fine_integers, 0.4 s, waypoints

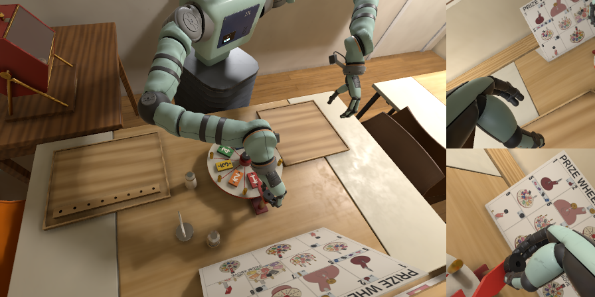R 637 -354 128, -1 0 -100, 99 -16 -1, 24, tips 11 19 104, 19 55 106, 4 56 105. L 596 42 192, -9 -28 -96, -94 33 -1, 57, tips 13 -4 104, 18 -74 105, 4 -74 105. Base. Camera 684 -635 706, -37 42 -83, 68 73 7
63705,-35434,12807,-23843,-20360,98,2381,1099,1897,10430,1866,5497,10579,391,5579,10531,59592,4236,19150,16676,-23614,2604,5744,1272,-421,10425,1768,-7421,10503,372,-7430,10541,0,0,0

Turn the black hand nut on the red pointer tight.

63827,-35456,12731,-30469,-7581,-3,883,1616,3294,10134,1669,4161,10160,396,5049,10317,59579,4262,19176,16680,-23620,2609,5787,1283,-416,10424,1764,-7441,10502,376,-7449,10543,-17,0,-1
